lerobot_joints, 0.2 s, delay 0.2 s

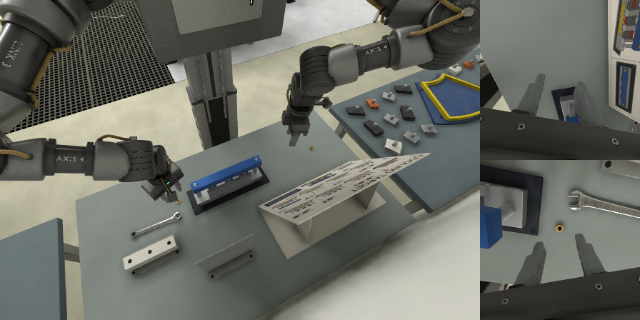R joints 72 40 -123 121 -56 -34 -43, 323 -275 78, 0 0 -100, 46 -89 0, 42. L joints 82 17 -120 132 -70 -27 92, 312 162 159, 1 0 -100, 94 -35 1, 42. Torso joints 923. Base. Camera 675 -163 741, -50 19 -85, 37 93 -1
{"right_j1.pos": 71.7, "right_j2.pos": 40.1, "right_j3.pos": -122.7, "right_j4.pos": 120.7, "right_j5.pos": -56.0, "right_j6.pos": -33.9, "right_j7.pos": -43.2, "right_grip.pos": 38, "left_j1.pos": 82.2, "left_j2.pos": 17.4, "left_j3.pos": -120.2, "left_j4.pos": 132.2, "left_j5.pos": -69.8, "left_j6.pos": -27.4, "left_j7.pos": 91.7, "left_grip.pos": 38, "t1.pos": 922.6, "forward.pos": 0.0, "left.pos": 0.0, "turn_left.pos": 0.0}

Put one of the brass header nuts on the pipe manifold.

{"right_j1.pos": 71.7, "right_j2.pos": 40.1, "right_j3.pos": -122.7, "right_j4.pos": 120.8, "right_j5.pos": -56.1, "right_j6.pos": -34.0, "right_j7.pos": -43.1, "right_grip.pos": 38, "left_j1.pos": 80.4, "left_j2.pos": 28.6, "left_j3.pos": -121.9, "left_j4.pos": 134.3, "left_j5.pos": -68.5, "left_j6.pos": -31.0, "left_j7.pos": 125.0, "left_grip.pos": 38, "t1.pos": 922.6, "forward.pos": 0.0, "left.pos": 0.0, "turn_left.pos": 0.0}
